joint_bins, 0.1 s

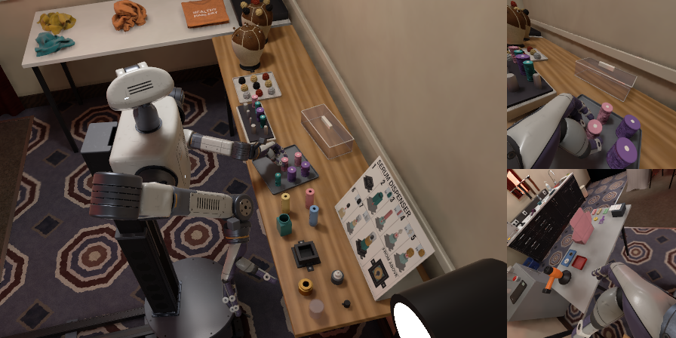R joints 2 144 -9 140 -94 81 49, 344 -495 433, 61 -61 -51, -79 -46 -41, 96, tips 15 -12 123, 21 106 124, 4 106 125, -13 107 122, -28 104 102. L joints -16 28 -14 116 -27 -60 125, 480 313 64, 69 -22 -68, -31 -95 0, 21, tips 15 -22 124, 15 -72 126, 7 -43 74, -10 -40 66, -21 -39 59. Torso joints 790. Base. Camera 375 -999 1439, -1 68 -74, 100 -3 -5

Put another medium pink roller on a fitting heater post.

128 128 128 128 128 128 128 255 128 128 128 128 128 128 128 128 128 128 128 128 128 128 128 128 128 128 128 128 128 128 39 128 128 128 128 128 128 127 128 128 128 128 129 128 128 129 128 128 128 128
